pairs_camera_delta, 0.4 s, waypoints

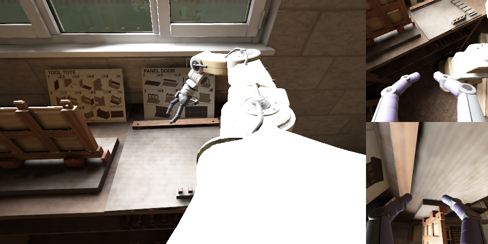R -63 -27 764, -56 74 38, 28 60 -75, 58, tips 0 -38 146, 0 37 147. L -424 289 111, 23 20 95, 91 29 -28, 26, tips 0 21 146, 0 -21 147. Base. Head -66 40. Camera 599, 0 -76 -65

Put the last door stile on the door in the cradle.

R: position x=+28 y=-17 z=+70 rotation rx=+2.0 ry=+11.7 rz=+5.0 grip=+1 thumb thumb_x=+0 thumb_y=+0 thumb_z=+0 index index_x=+0 index_y=+0 index_z=+0 | L: position x=+0 y=+0 z=+0 rotation rx=-0.1 ry=+0.4 rz=+0.0 grip=+1 thumb thumb_x=+0 thumb_y=+1 thumb_z=+0 index index_x=+0 index_y=+0 index_z=+0 | base forward=+0 left=+0 turn_left=+0.0 | head pan=+0.5 tilt=+0.0
